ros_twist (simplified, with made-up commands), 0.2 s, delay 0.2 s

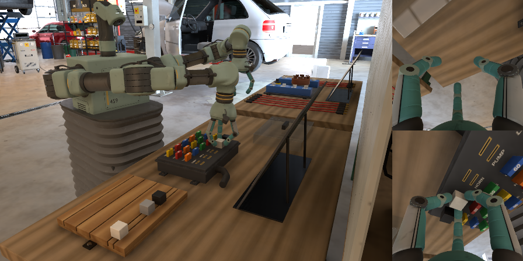R 516 129 933, -7 -1 -100, -97 -23 7, 30, tips 0 -21 144, 22 11 146, -20 13 146. L 360 441 1041, 0 0 -100, 24 -97 0, 71, tips 0 43 146, 37 -22 146, -37 -22 146. Base. Camera 1135 -645 1334, -65 68 -34, 72 69 -1

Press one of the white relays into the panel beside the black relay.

right_twist: {linear: {x: 0.021, y: -0.091, z: 0.096}, angular: {x: 0.00, y: -0.03, z: 0.00}}
right_gripper: {position: 0.031}
right_thumb: {thumb_x: 0.000, thumb_y: 0.000, thumb_z: 0.000}
right_index: {index_x: 0.000, index_y: 0.000, index_z: 0.000}
right_middle: {middle_x: -0.005, middle_y: -0.003, middle_z: 0.000}
left_twist: {linear: {x: 0.000, y: 0.000, z: 0.000}, angular: {x: 0.00, y: 0.00, z: 0.00}}
left_gripper: {position: 0.071}
left_thumb: {thumb_x: 0.000, thumb_y: 0.000, thumb_z: 0.000}
left_index: {index_x: 0.000, index_y: 0.000, index_z: 0.000}
left_middle: {middle_x: 0.000, middle_y: 0.000, middle_z: 0.000}
cmd_vel: {linear: {x: 0.000, y: 0.000}, angular: {z: 0.00}}
